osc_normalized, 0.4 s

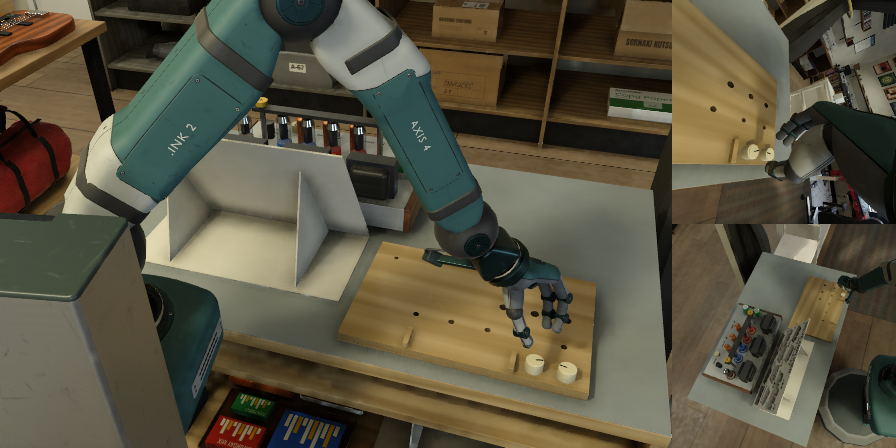R 251 -515 99, -24 -24 -94, 70 -71 0, 36, tips 15 21 124, 23 72 125, 7 72 125. Base. Camera -436 -345 767, 80 13 -59, 14 -99 -3

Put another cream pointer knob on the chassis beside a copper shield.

[0.002, -0.005, -0.320, 0.000, 0.000, 0.000, 0.26, 0.000, 0.000, 0.000, 0.000, 0.000, 0.000, 0.000, 0.000, 0.000, 0.000, 0.000, 0.000]
